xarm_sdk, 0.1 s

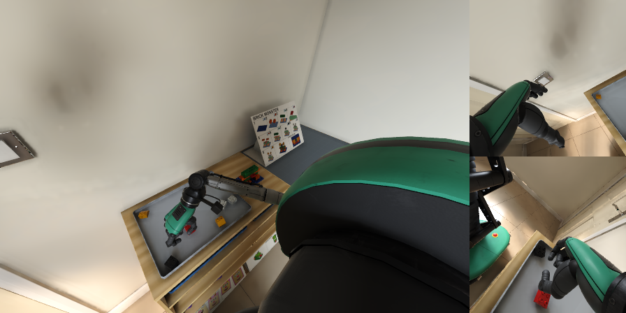R 381 -145 83, 0 -1 -100, 0 100 -1, 12, tips 18 28 106, 17 66 108, 6 44 74, -10 40 66, -21 39 60. L 494 72 521, 1 1 -100, -100 0 -1, 96, tips 15 12 123, 21 -106 124, 4 -106 125, -13 -107 122, -28 -104 102. Base. Head -45 37. Camera 71 -62 646, 55 -57 -61, -71 -70 2
right.set_servo_cartesian([381.1, -145.2, 83.5, -179.2, 0.0, 179.9])
right.set_gripper_position(106)
right.move_thumb(17.6, 28.0, 106.5)
right.move_index(17.3, 66.0, 108.1)
right.move_middle(6.4, 43.9, 74.1)
right.move_ring(-10.0, 40.3, 66.2)
right.move_little(-21.2, 39.5, 59.8)
left.set_servo_cartesian([494.3, 71.6, 521.1, -179.5, 0.6, -90.0])
left.set_gripper_position(850)
left.move_thumb(15.1, 12.0, 123.1)
left.move_index(21.1, -105.7, 124.2)
left.move_middle(4.0, -106.2, 125.3)
left.move_ring(-12.5, -106.9, 121.5)
left.move_little(-28.1, -104.4, 102.2)
base.move(0.0, 0.0, 0.0)
head.move(-45.2, 36.8)

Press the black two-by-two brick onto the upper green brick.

right.set_servo_cartesian([373.2, -98.6, 69.9, -180.0, 0.0, 190.4])
right.set_gripper_position(105)
right.move_thumb(17.6, 27.8, 106.6)
right.move_index(17.2, 66.2, 108.1)
right.move_middle(6.4, 44.0, 73.6)
right.move_little(-21.7, 39.4, 59.2)
left.set_servo_cartesian([494.2, 71.6, 521.0, -179.5, 0.5, -90.0])
